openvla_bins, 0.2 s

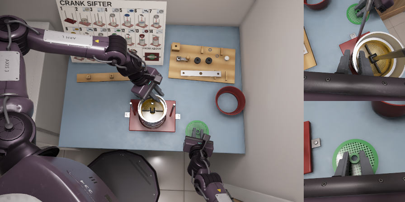R 195 130 1089, 14 -50 85, 98 20 -5, 20. L 27 -17 985, 49 49 72, -53 82 -20, 18. Base. Camera 1109, 0 -24 -97

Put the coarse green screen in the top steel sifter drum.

128 128 128 128 128 128 0 117 117 116 128 123 117 41 128 128 128
